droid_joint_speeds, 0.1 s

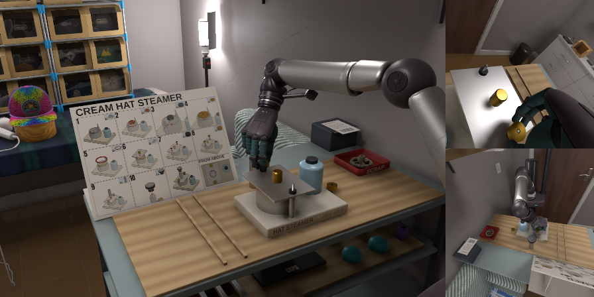R joints 7 50 20 48 19 97 -110, 607 112 129, 0 0 -100, -48 88 0, 25, tips 15 26 124, 23 66 125, 6 66 126, -10 40 66, -22 39 60. Torso joints 593. Base. Camera -161 690 586, 79 -47 -40, -52 -85 -2

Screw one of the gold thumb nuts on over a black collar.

[0.00, 0.00, 0.00, 0.00, 0.00, 0.00, 0.00, 0.92, 0.005, 0.062, -0.015, -0.003, -0.024, -0.008, 0.000, -0.028, -0.009, 0.000, 0.000, -0.021, 0.008, -0.001, -0.020, 0.000, 0.000, 0.000, 0.00]
